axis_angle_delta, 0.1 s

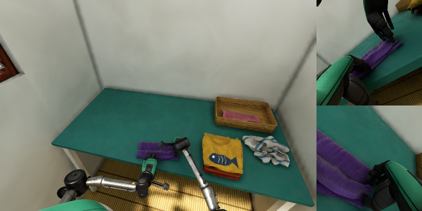R 716 -86 834, -1 3 -100, 97 26 -1, 39, tips 15 20 124, 21 74 125, 4 74 125, -13 74 122, -28 77 109. L 598 7 801, 43 5 -90, -89 -12 -43, 93, tips 15 11 123, 21 -91 128, 4 -104 125, -13 -105 122, -28 -103 103. Base. Camera 141 -189 1651, 74 25 -62, 30 -95 -4

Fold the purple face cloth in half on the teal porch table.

right position: -0.1 -0.1 1.0; rotation: 0.40 -0.92 0.00 0.5; gripper: 5.0; thumb: 0.0 -0.8 0.0; index: 0.0 0.7 0.0; middle: 0.0 0.7 0.0; ring: 0.0 0.7 0.0; little: 0.0 0.7 0.0
left position: -0.8 0.4 1.2; rotation: -0.17 0.43 -0.89 1.1; gripper: 9.5; thumb: 0.0 0.0 0.0; index: 0.0 -0.6 -0.1; middle: 0.0 0.0 0.0; ring: 0.0 0.0 0.0; little: 0.0 0.0 0.0
base: 0.0 0.0 0.0
